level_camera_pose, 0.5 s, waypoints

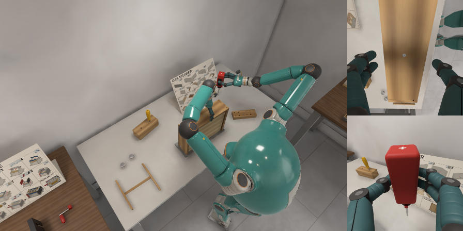R 306 1070 1103, -90 24 36, 37 0 93, 35, tips 0 -27 145, 12 25 146, -12 25 145. L 174 1091 834, 0 100 0, 59 0 -81, 103, tips 0 60 146, 12 -60 147, -12 -60 147. Base. Camera 1403, -1 80 60, 100 2 0
R577768526410524536537500593035t500500500i500500500m500500500 L543773458500600500559500419103t500500500i500500500m500500500 B500500500

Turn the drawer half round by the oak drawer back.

R577767526410524536537500593020t500542478i500465484m500463480 L544781459500600500559500419108t500503499i500499499m500500499
